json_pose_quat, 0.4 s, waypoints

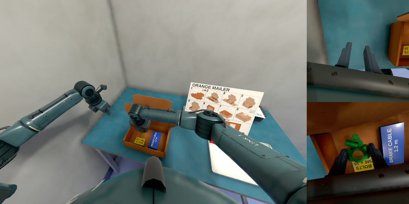R 477 69 71, 19 -5 -98, -28 -96 0, 47. L 530 281 173, 25 -7 -97, -51 -86 -7, 28. Base. Head 0 42. Camera 113 0 629, 74 0 -67, 0 -100 0
{"right": {"position": [0.477, 0.069, 0.071], "rotation": [0.012, 0.985, -0.141, 0.097], "gripper": 0.047}, "left": {"position": [0.530, 0.281, 0.173], "rotation": [0.002, 0.955, -0.266, 0.130], "gripper": 0.028}, "base": [0.000, 0.000, 0.000], "head": [0.001, 0.732]}

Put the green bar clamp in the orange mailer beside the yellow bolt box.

{"right": {"position": [0.477, 0.068, 0.020], "rotation": [0.012, 0.985, -0.142, 0.102], "gripper": 0.062}, "head": [0.003, 0.731]}
